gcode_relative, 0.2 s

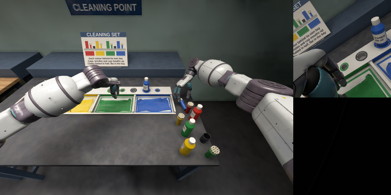R 748 -276 71, -47 -12 -87, -25 97 0, 51, tips 22 22 153, 30 93 155, 6 94 154. L 718 210 135, 0 0 -100, -100 0 0, 19, tips 21 -38 154, 30 -78 155, 6 -78 155. Base. Head 0 46. Camera 201 0 635, 70 0 -72, 0 -100 0

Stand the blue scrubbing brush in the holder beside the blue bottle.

T1 G91 G1 X-3.9 Y-0.6 Z-1.7 A0.0 B0.0 C0.0 S50.7
